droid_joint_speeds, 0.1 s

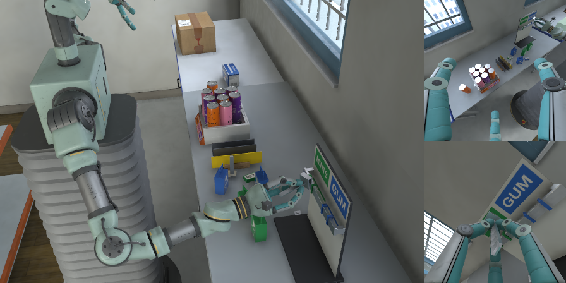R joints 18 49 -19 96 -59 -9 -72, 647 -387 271, 97 16 16, 18 -6 -98, 1, tips 0 -11 148, 7 4 146, -7 4 146. L joints 89 117 -29 127 -71 94 -94, 229 377 550, 70 -42 -58, -26 -90 34, 142, tips 0 82 147, 71 -41 147, -71 -41 147. Torso joints 474. Base. Camera 347 -1238 1047, 7 82 -57, 99 -11 -4

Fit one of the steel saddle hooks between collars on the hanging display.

[0.29, 0.12, -0.52, 0.27, 1.51, -1.53, -0.39, 1.00, 0.000, 0.000, 0.000, 0.000, 0.000, 0.000, 0.000, 0.000, 0.000, -0.01, -0.01, 0.02, -0.01, 0.00, 0.01, 0.00, 0.00, 0.000, 0.000, 0.000, 0.000, 0.000, 0.000, 0.000, 0.000, 0.000, -0.004, 0.000, 0.000, 0.00]
